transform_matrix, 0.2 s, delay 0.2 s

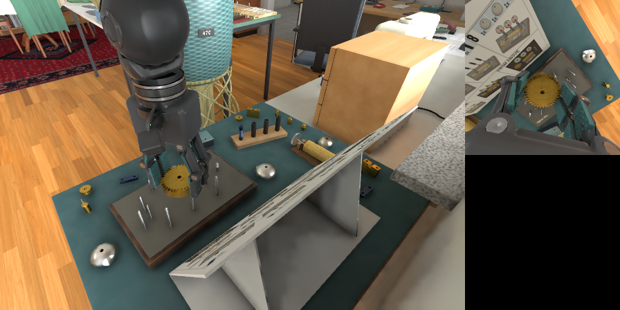R 771 -302 175, 0 0 -100, -72 -70 0, 60. Base. Camera 1069 -358 470, -67 35 -65, 47 88 -1
matrix: 0.697 -0.717 -0.001 0.771 -0.717 -0.697 -0.003 -0.302 0.001 0.003 -1.000 0.175; gripper: 0.060
base: 0.000 0.000 0.000

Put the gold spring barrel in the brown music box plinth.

matrix: 0.697 -0.717 -0.007 0.699 -0.717 -0.697 0.000 -0.226 -0.005 0.005 -1.000 0.174; gripper: 0.051
